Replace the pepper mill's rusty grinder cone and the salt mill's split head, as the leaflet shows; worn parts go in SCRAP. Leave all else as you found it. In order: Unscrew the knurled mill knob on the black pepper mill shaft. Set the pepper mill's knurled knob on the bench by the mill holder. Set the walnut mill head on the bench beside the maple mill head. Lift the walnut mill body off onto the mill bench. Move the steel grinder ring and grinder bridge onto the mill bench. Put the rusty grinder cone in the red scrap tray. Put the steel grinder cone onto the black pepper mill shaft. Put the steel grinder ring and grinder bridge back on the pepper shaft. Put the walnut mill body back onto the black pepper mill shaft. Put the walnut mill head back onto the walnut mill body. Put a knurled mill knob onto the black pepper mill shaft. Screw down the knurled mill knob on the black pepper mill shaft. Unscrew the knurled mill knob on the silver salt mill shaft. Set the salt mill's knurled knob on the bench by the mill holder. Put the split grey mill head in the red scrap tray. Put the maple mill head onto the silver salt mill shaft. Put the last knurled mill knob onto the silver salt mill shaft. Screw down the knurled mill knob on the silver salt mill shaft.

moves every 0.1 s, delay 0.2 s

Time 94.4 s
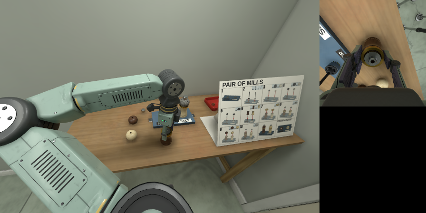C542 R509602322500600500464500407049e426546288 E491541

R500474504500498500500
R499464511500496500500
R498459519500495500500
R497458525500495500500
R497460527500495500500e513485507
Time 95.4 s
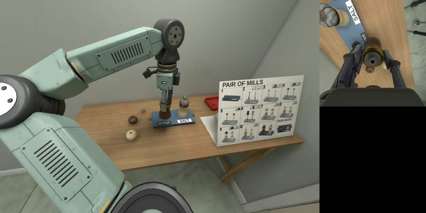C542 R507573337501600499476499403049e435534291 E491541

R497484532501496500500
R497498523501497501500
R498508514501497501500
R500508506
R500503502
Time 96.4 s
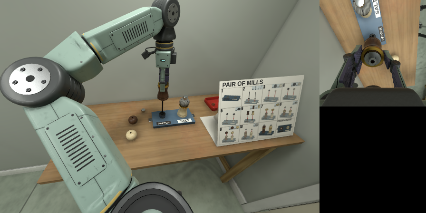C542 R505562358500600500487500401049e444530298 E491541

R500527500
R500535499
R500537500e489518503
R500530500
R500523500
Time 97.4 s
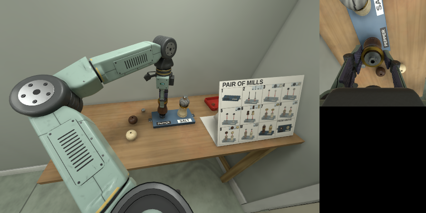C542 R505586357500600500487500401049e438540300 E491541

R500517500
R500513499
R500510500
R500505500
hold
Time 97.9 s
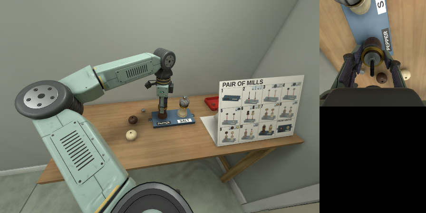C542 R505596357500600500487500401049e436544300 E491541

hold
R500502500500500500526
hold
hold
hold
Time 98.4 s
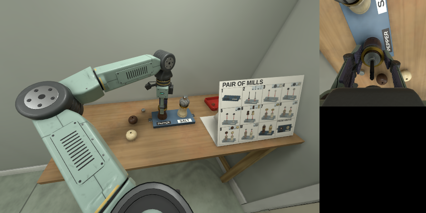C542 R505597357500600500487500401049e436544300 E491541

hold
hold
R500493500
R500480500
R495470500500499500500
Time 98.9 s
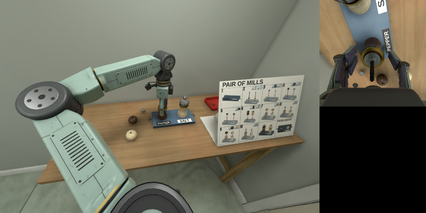C542 R505597357500600500487500401075e436544300 E491541

R487468499500496500500
R474473497500493500500e491493484
R462482495500491500500
R453493494499490500500
R450502493499490500500
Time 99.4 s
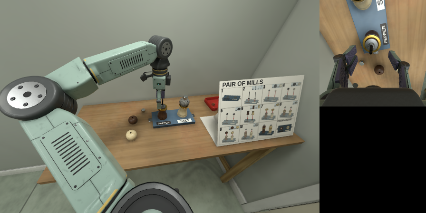C542 R500584357500600500492500400075e435539296 E491541

R451511494500490500500
R454518494500490500500
R458525494500490501500e482516477
R465532496500491501500
R476534497500492500500
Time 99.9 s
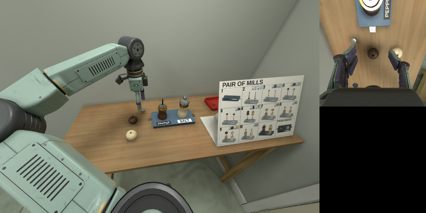C542 R474586353501600500511500401075e424543280 E491541

R487530498500493500500
R495520499
R499509500500498501500
hold
R500500500500500500500
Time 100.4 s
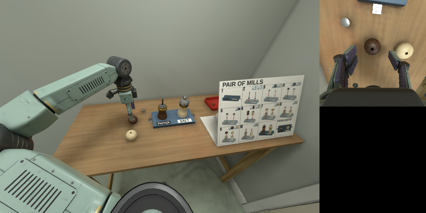C542 R463600352500600500524500403075e418550274 E491541

R500500500
R500506500
R500516500
R500523500
R500525500
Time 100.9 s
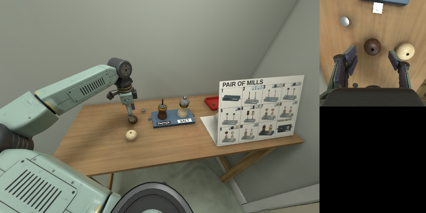C542 R463602352500600500524500403075e418551274 E491541

R501520500
R500514500
R500507500
R500503500
hold
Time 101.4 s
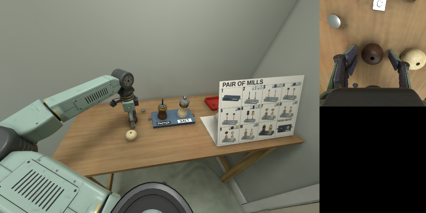C542 R463613352500600500524500403075e416555275 E491541

R500500500500500500465
hold
hold
hold
hold
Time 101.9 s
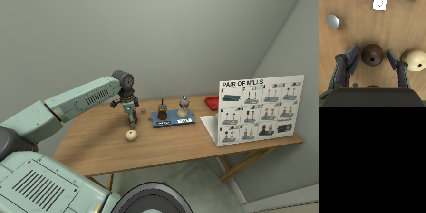C542 R463614352500600500524500403067e416555275 E491541

hold
hold
hold
hold
hold
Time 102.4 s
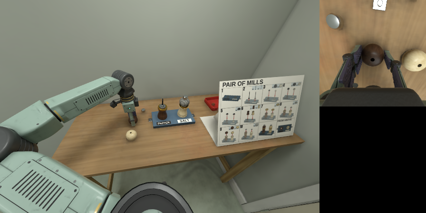C542 R463614352500600500524500403051e416555275 E491541

R502486500500502500500
R505471501500504500500
R514460502500506500500
R523457503500508500500e512483515
R530458504500509500500
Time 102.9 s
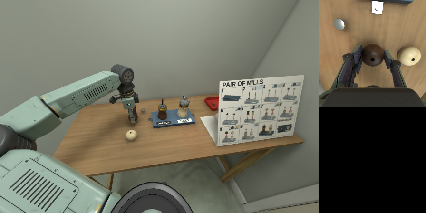C542 R464608352500600500522500402051e417553275 E491541

R533461505499509500500
R537462505499509500500
R538465505500509500500
R540467505500509500500
R541469505500509500500
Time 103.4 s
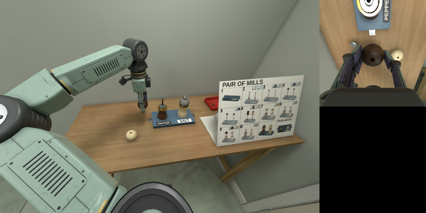C542 R482585354500600500504500400051e425543284 E491541

R540476505500508500500
R538484505500507499500e522493522
R529497504500506499500e514500517
R516508503501504499500e506504510
R506508501500502500500
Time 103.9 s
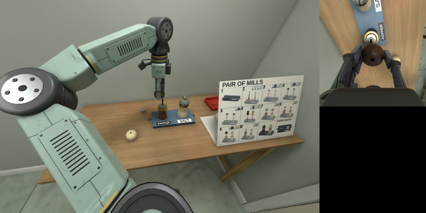C542 R503572357500600499489499401051e439534296 E491541

R501502500500501500500
hold
hold
R500504500
R500507500
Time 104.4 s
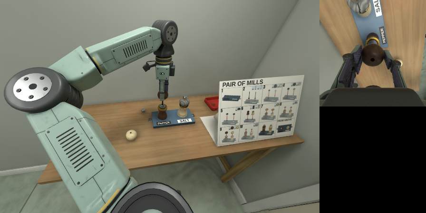C542 R505574358500600500486500401051e440535299 E491541

R500510500
R500512500
R499516500
R499518500
R500518500
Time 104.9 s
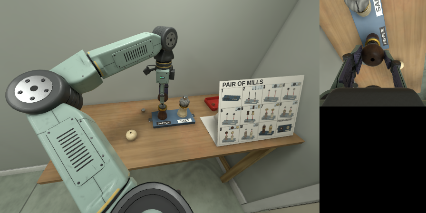C542 R505579358500600500486500401051e439537299 E491541

R500517500
R500515500
R500511500
hold
R501502500
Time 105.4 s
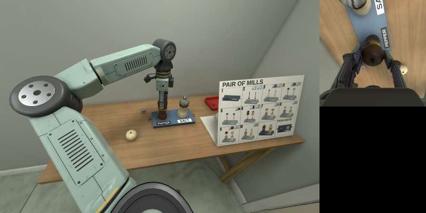C542 R505588358500600500486500401051e437540299 E491541

hold
hold
R500501500500500500524
hold
hold
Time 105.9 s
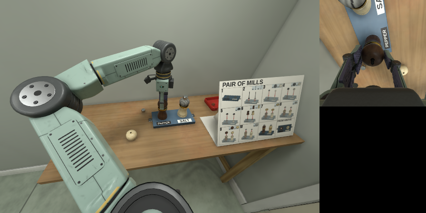C542 R505589358500600500486500401051e437541300 E491541

hold
R500500500
hold
R500498500
R500487500
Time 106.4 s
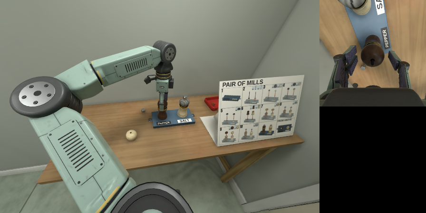C542 R505589358500600500486500401075e437541300 E491541

R499475500
R495471502500498500500e504492498
R488475506500496500465
R476487513500495500500
R466500518500495500500
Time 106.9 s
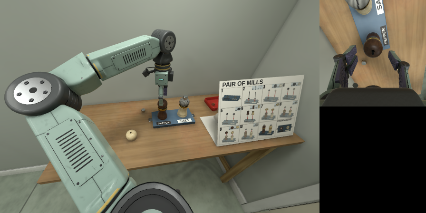C542 R503579358500600500488500401075e438538299 E491541

R461513520500494500500
R462522520500494500500
R466529518500493500500
R469534516500493500500
R476538512500494501500
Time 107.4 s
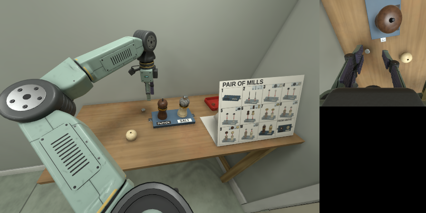C542 R485583368500600500499500400041e434541296 E491541

R482539509501494501500
R489534505501495500500
R495526502501497500500
R499515501
R500504501500499500500
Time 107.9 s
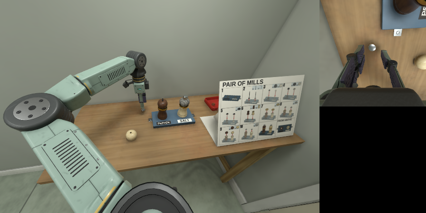C542 R475602373500600500509500400040e429550296 E491541

R500500500
hold
R500502500
R500509500
R500517500e496511501
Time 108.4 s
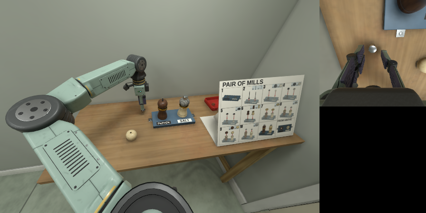C542 R475605373500600500511500401040e429551296 E491541

R500520500
R500517500
R500513500
R500508500
R500504500
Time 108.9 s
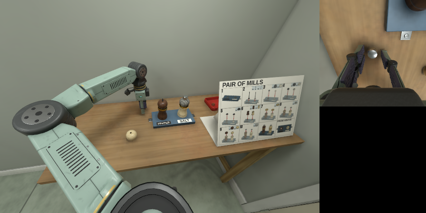C542 R475613373500600500511500401040e427556296 E491541

hold
hold
R500500500500500500476
hold
hold
hold
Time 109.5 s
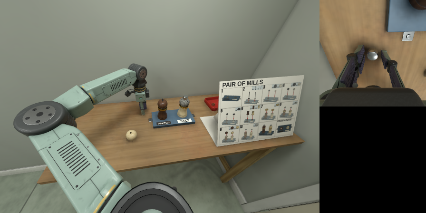C542 R475615373500600500511500401038e427557296 E491541

hold
hold
hold
hold
hold
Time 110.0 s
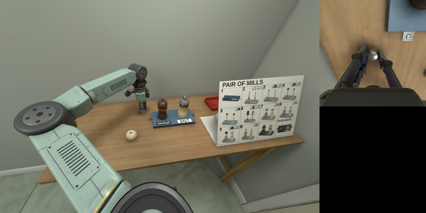C542 R475615373500600500511500401024e427557296 E491541

hold
R501487499
R502472499
R506460497
R512456494500499500500
R518455491
R521457489
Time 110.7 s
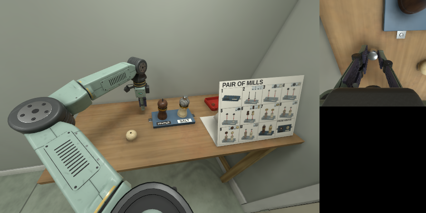C542 R476605373500600500511500401024e429552296 E491541

R524460487499499500500
R527463486e513482502
R531465484500499500500e514483503
R533469483
R533478483
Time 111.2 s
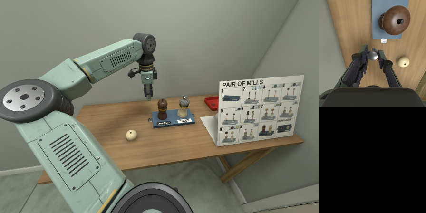C542 R488582366500600500512500401024e435539296 E491541

R531488484499499500500
R522501489e504503508
R512509494e497516511
R504510498e495515508
hold
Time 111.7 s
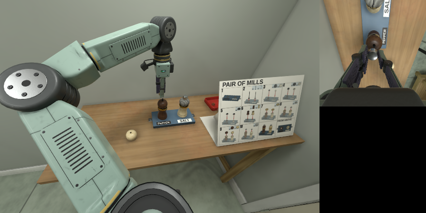C542 R503572358499600500514500401024e441533298 E491541

hold
hold
R500502500
R500505500
R500507500
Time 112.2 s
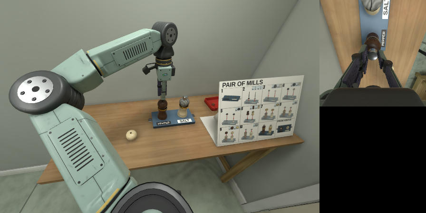C542 R505575357500600500514500401024e440537300 E491541

R500508500
R500509500
R500508500
R500505500
hold
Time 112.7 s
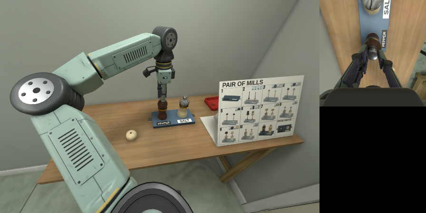C542 R505579357500600500514500401024e439539300 E491541

hold
R500502499500523500500
R500502499500547500500
R500502499500556500500e497524512
R500502499500558500500
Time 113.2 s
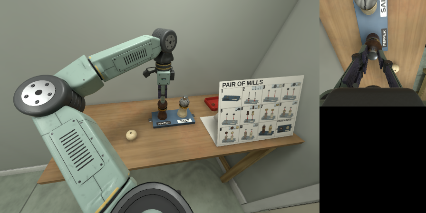C542 R505580358500600500492500400024e438540301 E491541

R500502499500558500500e499509504
R500502499499557500500e499503501
R500502499499558500500e499500499
R500502499499557500500e499503501
R500502499500557500500e499502500
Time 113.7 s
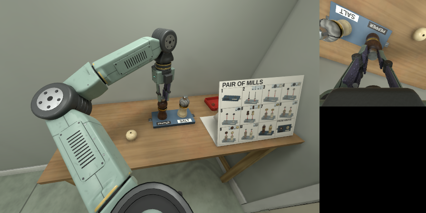C542 R505580358500600500415500448024e438547305 E491541

R500502499500557500500e499504501
R500502498499558500500e500499499
R500502498499557500500e500501500
R500502498499557500500e500501500
R500502499499558500500e500498499
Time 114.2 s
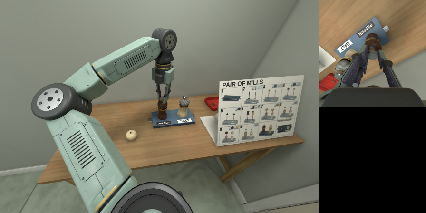C542 R505579358500600501417500556024e438548305 E491541

R499502499500558500500e500499500
R499502499500558500500e499501500
R499502499500558501500e500502501
R499502499500557501500e500500500
R499502499500558501500e500502501
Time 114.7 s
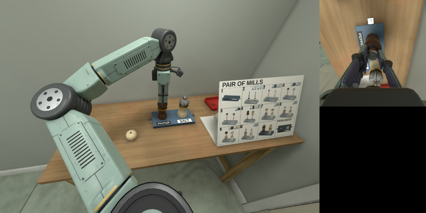C542 R505580358501600500507500600024e438547304 E491541

R499502499500557500500e500500500
R499502499500557500500e499502500
R499502499500557501500e500500500
R499502499500558501500e500501501
R499502499500557500500e500497498
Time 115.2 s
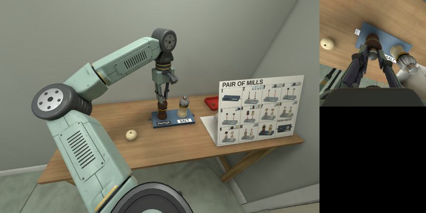C542 R505580358500600500584499554024e438548305 E491541

R499502500500556500500e500501500
R499502500500553500510
R500502500500535500500
hold
hold
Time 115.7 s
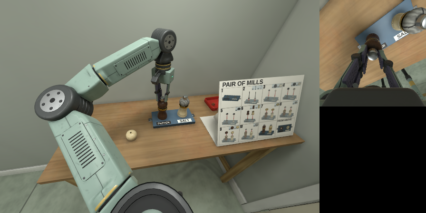C542 R505580357501600500586499449028e438549305 E491541

R500499499500496500500
R500500500500477500500
R500500500500456500500
R500499500500446500500
R499499500500444500500e502477488
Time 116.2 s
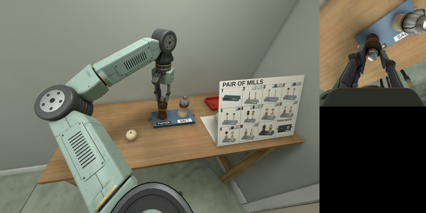C542 R505580357500600500594500466034e438549305 E491541

R499500500500445500500
R500500500500444500500e501489494
R500500500500444500500
R500500501500443500500e500499499
R500500500500444500500e500501500
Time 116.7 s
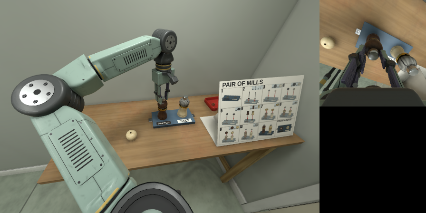C542 R505580357500600500583500555034e438540300 E491541

R500500500500444499500e499502501
R499500500500444500500e499502501
R500500500500444500500e500500500
R500500500500444500500e500502501
R500499500500443500500e500500500
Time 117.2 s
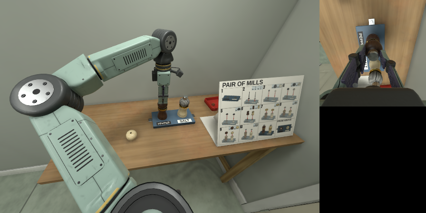C542 R505580357500600500484500599034e438539300 E491541

R500500500500443500500e500501501
R500500500500443500500e500502501
R500500500500444500500e500499499
R500500500500444500500e500498499
R500500500500445500500e500497498
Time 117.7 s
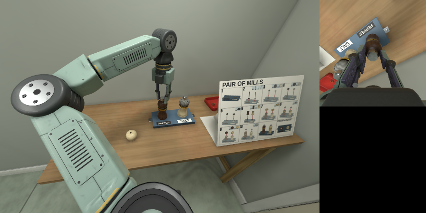C542 R505580357500600500406500535034e438540300 E491541

R500500500500445500500e500501501
R500499500500444500500e500500500
R500500500500443500500e500501501
R500500500500445500500e500502501
R500500500500444500500e501499500
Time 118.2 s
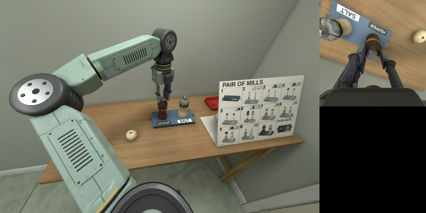C542 R505580357500600500423500437034e438539300 E491541

R500500500500444500500e501498499
R500500500500447500500e501497499
R500500500500468500500
R500500500500488500500
hold
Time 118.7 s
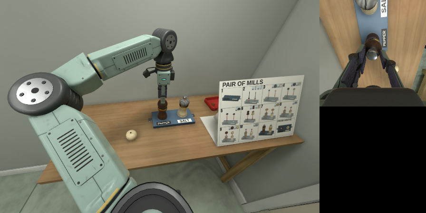C542 R505580357500600500509500400034e439538299 E491541

R500500500500500499482
hold
hold
hold
hold
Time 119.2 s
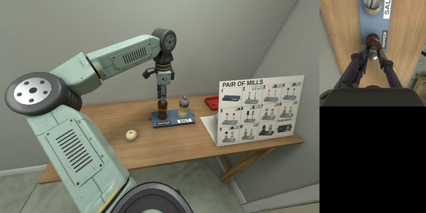C542 R505580358500600500514500401025e438538299 E491541

hold
hold
hold
R501500499500524500500
R501500499500547500500
R501500499500556500500e498524514
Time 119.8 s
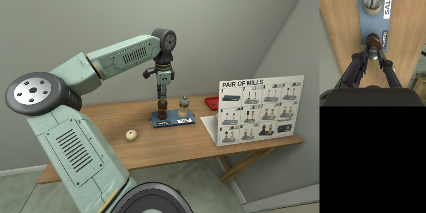C542 R505580357500600500514500401024e438538299 E491541

R500500499500557500500
R500500499500557500500e500513508
R500500499500558500500e500506504
R500500499500557500500e500501501
R500500498500557500500e500502501
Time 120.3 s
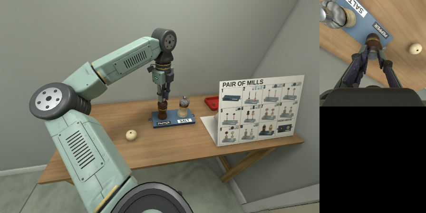C542 R505580358500600500428500431024e438547304 E491541

R500500498500557500500e500500500
R500500498500558500500e500501500
R500500498499557500500e501496498
R500500498499557501500
R500500498500557501500e500499500
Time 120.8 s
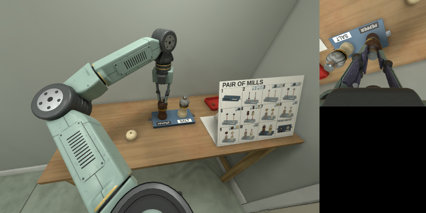C542 R505580358500600501404500528024e437548304 E491541

R499500498500557500500e499501500
R499500498500557500500e499498498
R499500499500556501500e500502501
R499500499500557501500e500498499
R499500499500557500500e500498499
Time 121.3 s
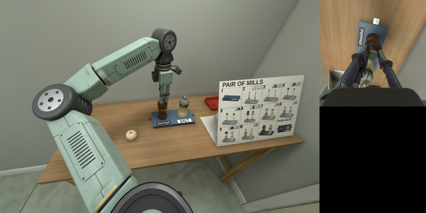C542 R505580358501600501476500597024e437548304 E491541

R499500499500556500500e500497498
R499500499500557501500e500501500
R499500499500556500500e500500500
R499500499500556500500e500501501
R499500499500557500500e500499500
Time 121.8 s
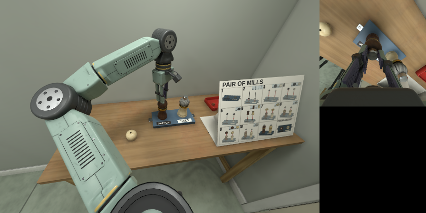C542 R505580358500600500572500569024e438547304 E491541

R499500500500557500500e500502501
R499500500500556500500e500500500
R500500500500552500510
R500500500500534500500
hold
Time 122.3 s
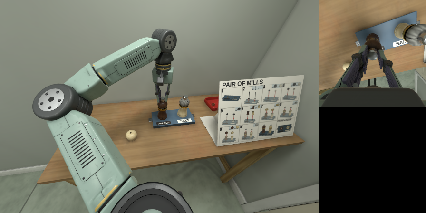C542 R505580357500600500596500472024e438548305 E491541

hold
R500499499500496500500
R500500500500477500500
R500500500500456500500e500481489
R500500500500446500500
